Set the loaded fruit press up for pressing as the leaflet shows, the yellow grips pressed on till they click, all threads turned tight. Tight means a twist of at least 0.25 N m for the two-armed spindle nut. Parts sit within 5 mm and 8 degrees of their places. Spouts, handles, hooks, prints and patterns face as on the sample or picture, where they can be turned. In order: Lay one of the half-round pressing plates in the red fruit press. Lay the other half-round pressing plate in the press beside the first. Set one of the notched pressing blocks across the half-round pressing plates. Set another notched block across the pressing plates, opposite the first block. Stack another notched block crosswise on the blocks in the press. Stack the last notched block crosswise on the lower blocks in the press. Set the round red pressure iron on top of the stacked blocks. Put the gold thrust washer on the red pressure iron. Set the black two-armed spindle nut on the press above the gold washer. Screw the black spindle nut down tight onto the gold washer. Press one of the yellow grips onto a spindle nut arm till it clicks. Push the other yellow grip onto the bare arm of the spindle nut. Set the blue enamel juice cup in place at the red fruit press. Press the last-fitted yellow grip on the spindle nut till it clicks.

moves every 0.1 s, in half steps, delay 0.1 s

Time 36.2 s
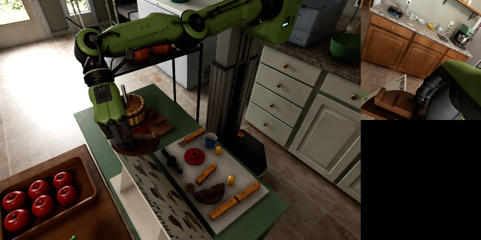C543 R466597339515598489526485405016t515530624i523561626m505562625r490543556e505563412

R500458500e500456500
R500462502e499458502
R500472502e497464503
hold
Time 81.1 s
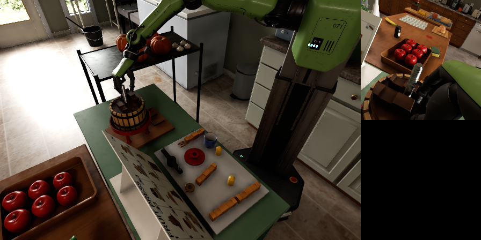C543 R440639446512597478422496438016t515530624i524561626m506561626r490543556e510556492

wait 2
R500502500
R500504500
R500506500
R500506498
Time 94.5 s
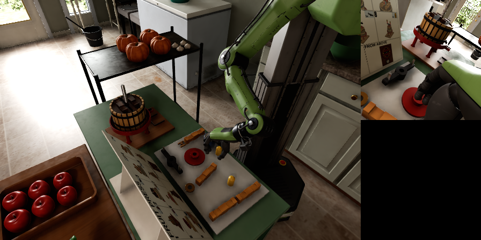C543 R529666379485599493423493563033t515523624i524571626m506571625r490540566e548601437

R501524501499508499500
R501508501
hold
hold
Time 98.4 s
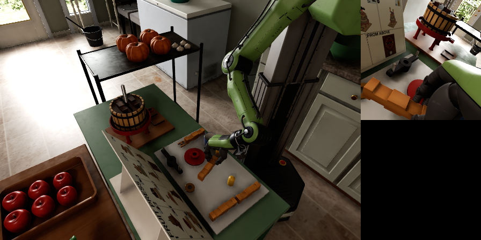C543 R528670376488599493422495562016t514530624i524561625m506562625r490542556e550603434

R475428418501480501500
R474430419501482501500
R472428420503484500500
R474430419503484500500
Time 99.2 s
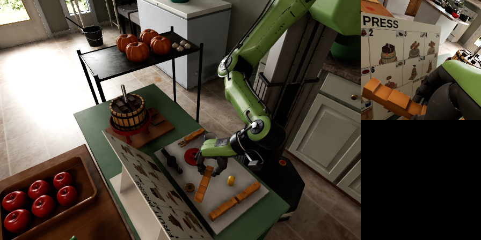C543 R518641343489599493409493540016t514530624i524561625m506562625r490542556e544595410

R488468468500492500500
R495486486
hold
R501500501
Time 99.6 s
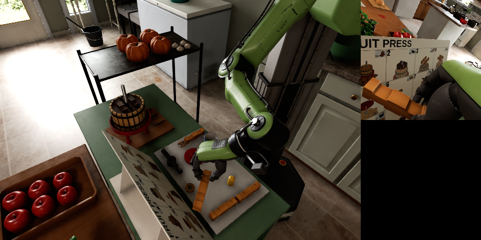C543 R515634335490599493406493534016t514530624i524561625m506562625r490542556e543592404

hold
hold
R501500499500500500500
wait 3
B500500497
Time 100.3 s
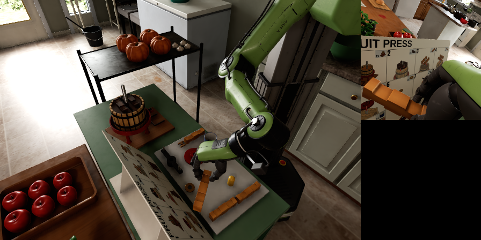C543 R515634335490599493406494534016t514530624i524561625m506562625r490542556e543592404

B500500489
Rt504525491i497485495m500488495r500501500 B500500476
R500500503 B500500463
B500500451
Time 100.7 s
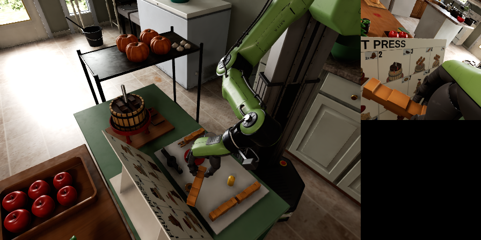C543 R511634340490599493408493538016t515530624i524561626m506562625r490543556e542592407

B500500441
R499498501 B500500433
B500500427
B500500422
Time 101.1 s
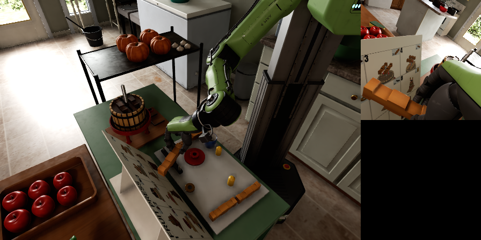C543 R492634364489599495416493554016t515530624i524561626m506561625r490543556e535592423

B500500419
B500500419
B500500421
R502500501 B500500425
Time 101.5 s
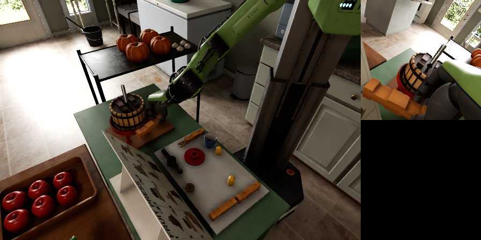C543 R475634399488599498431493572016t515530624i524561626m506561625r490543556e530592447

B500500432
B500500440
R501498498 B500500450
B500500461
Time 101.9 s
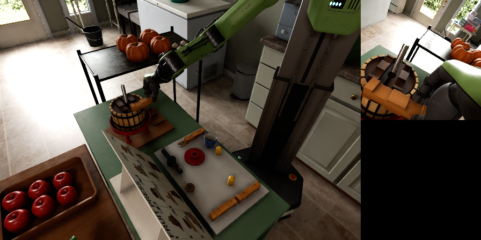C543 R468634431488599500446493584016t515530624i524561626m506561625r490543556e531592468

B500500473
B500500486
R503498496
hold
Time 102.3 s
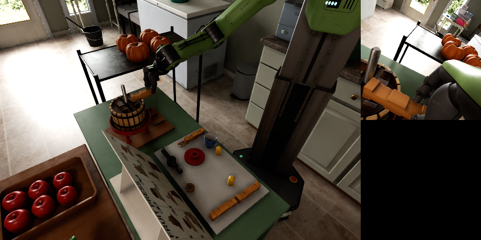C543 R466634442488599501451494587016t515530624i524561626m506561625r490543556e532592477

R500500498
hold
hold
R498498500
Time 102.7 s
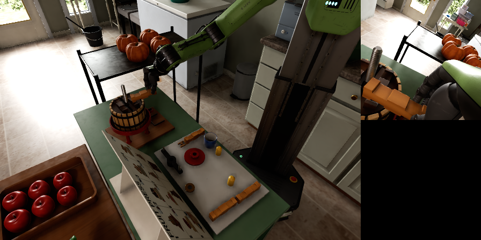C543 R466634442488599500451494587016t515530624i524561626m506561625r490543556e532592476

R491494495500496500500
R479486489500492500500
R462476483498488500500
R446472478498484500500
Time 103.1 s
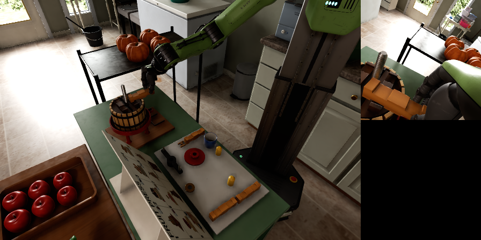C543 R463632440488599500448494585016t515530624i524561626m506561625r490543556e531591475

R443486478496484499500
R448506483496486499500
R463524491496490499500
R476530497496496499500
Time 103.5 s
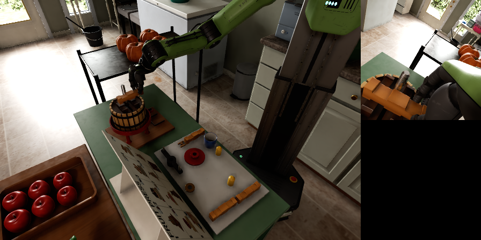C543 R452631436490599496439497579016t515530624i524561626m506561625r490543556e527588470

R490528501
R496522499498500502500
R500512500
R500504500500500500500
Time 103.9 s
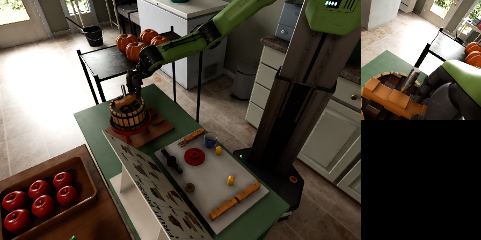C543 R450636436490599493438499579016t515530624i524561626m506561625r490543556e527588468

hold
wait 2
R502500500
R502502500
R500504500
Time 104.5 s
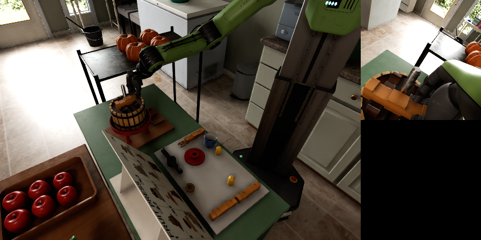C543 R450636436490599494438499579016t515530624i524561626m506561625r490543556e527589468

R500506500e500508500
R500506498e500510500
R500508498e500510500
R500506500e500508500
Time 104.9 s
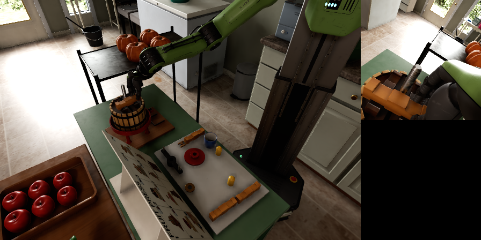C543 R450638436490599494438499579016t515530624i524561626m506561625r490543556e527590468

R502508500e500510500
R500508500e500510500
R500508500e500508500
R500508500e500506500
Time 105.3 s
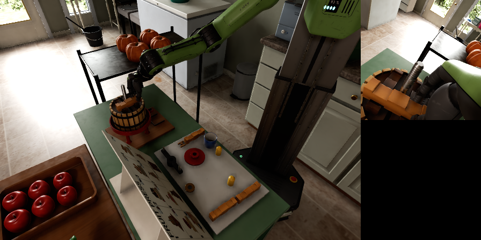C543 R450639436490599494438499579016t515530624i524561626m506561625r490543556e527592468

Re500506500
R502504498
R500502498
hold
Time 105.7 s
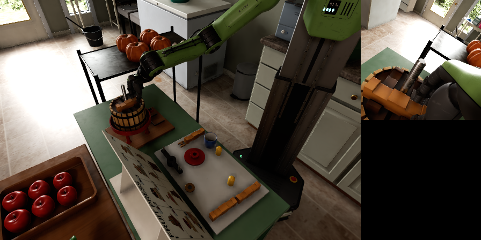C543 R450641436490599494438499579016t515530624i524561626m506561625r490543556e527593468

Rt503524491i498484494m500489495
hold
hold
Rt502517495i498490496m499493497
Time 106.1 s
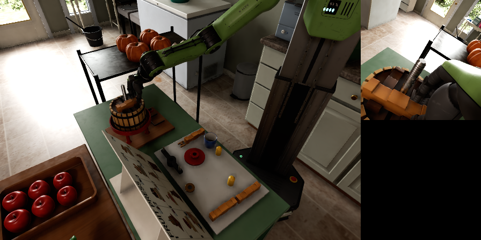C543 R450641436490599493438499579016t515530624i525561626m507561625r490543556e527593468

Rt500504499i499498499m499498499
Rt500499500i499501500m500501500
Rt500498500i500503500m500502500
Rt500497500i500504500m500504500
Rt500496500i500507500m500505500r500500501
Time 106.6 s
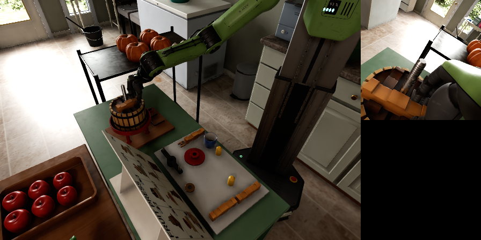C543 R450641436490599493438499579020t515527624i524563626m507563625r490543556e527593468

Rt500495500i499508500m500506500r500498505
Rt500497500i499505500r500499505
Rr500499505
Rr500499505
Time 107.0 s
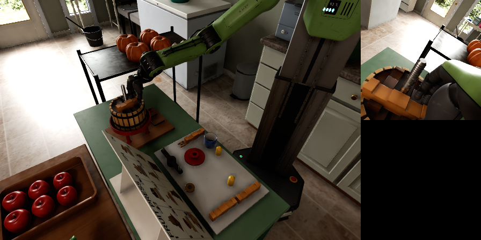C543 R450641436490599493438499579032t515523624i524571626m507569625r490542560e527593468

R502496500r500499504
R504484503502502500500r500499503
R505468505504504503500
R513450508506506503500
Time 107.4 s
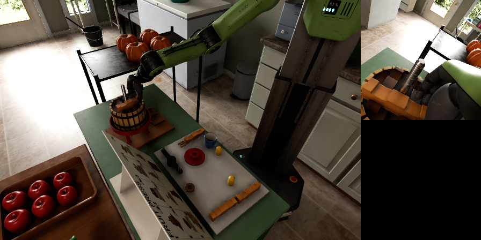C543 R450640436490599494439499579033t514523624i524571626m507570625r490541565e527593468

R524448513506512503500r500500501
R534470517504522501500
R540504516500530498500
R543536512498534498500
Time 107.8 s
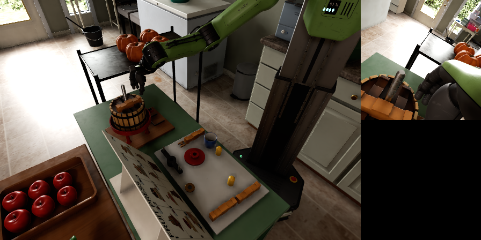C543 R454631439488599498446495584033t514523624i523571626m507570625r490540566e527592471

R545556510496536497500
R547566511496536497500
R551568509498536500500
R555572510498536500500
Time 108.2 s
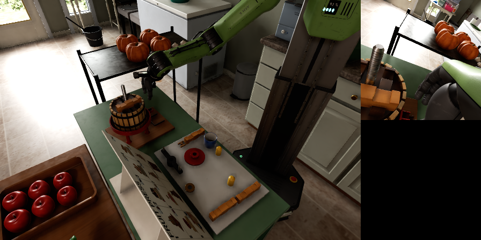C543 R464641441489599499469498595033t514523624i523571626m507570625r490540566e530596469

R557574510500538500500
R559576508500538500500
R560574506502536500500
R560570506504534501500
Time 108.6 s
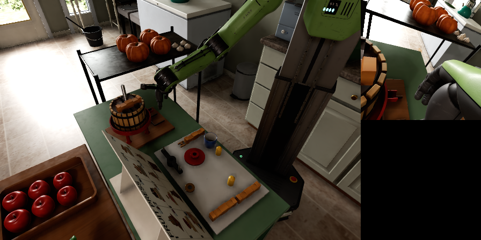C543 R475656443488599501495498600033t514523624i523571626m507570625r490540566e537602466

R558560506504532501500
R548546505504526503500
R534532503504520501500
R516516500502510500500
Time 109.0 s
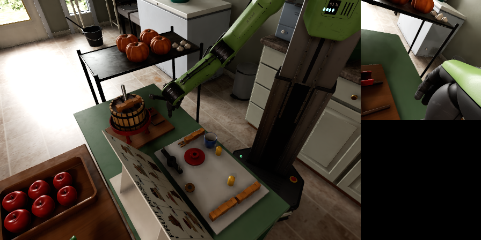C543 R487669445488599506518496598033t514523624i523571626m507570625r490540566e542606463

R504504499
hold
hold
hold
hold
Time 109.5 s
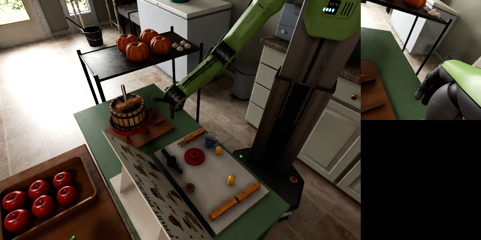C543 R489671445488599508522495597033t514523624i523571626m507570625r490540566e543606462

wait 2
B500500501
B500500507
B500500518
B500500531
R500498498 B500500542
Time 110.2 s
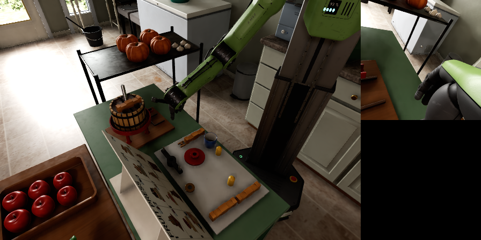C543 R489671442488599507520495598033t514523624i523571626m507570625r490540566e543606460

B500500552
R500498498 B500500561
B500500569
R501500498 B500500575
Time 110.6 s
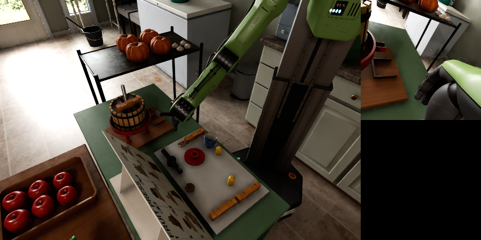C543 R492671421487599506506495600033t514523624i523571626m507570625r490540566e543606447

B500500579
B500500581
B500500582
B500500582
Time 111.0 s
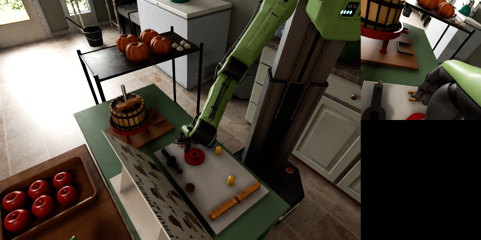C543 R503671390487599503484495599033t514523624i523571626m507570625r490540566e547606426

B500500579
B500500574
B500500568
B500500560
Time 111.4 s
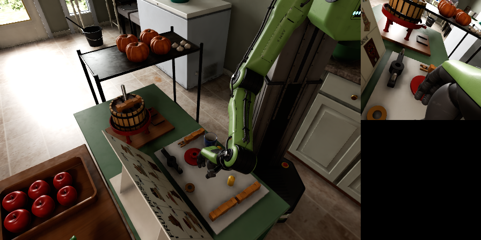C543 R522671362486599500462495592033t514523624i523571626m507570625r490540566e556606407

B500500552
B500500542
B500500531
R498500501 B500500518
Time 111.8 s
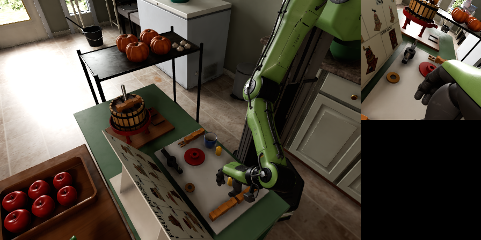C543 R538671346486599498448495585033t514523624i523571626m507570625r490540566e564606395

B500500507
hold
hold
R500500500
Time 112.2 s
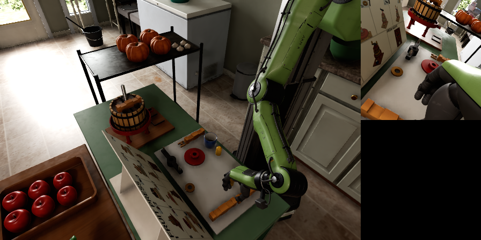C543 R541671343486599497445495583033t514523624i523571626m507570625r490540566e566606393

hold
hold
R502510499499500498500
R503524498
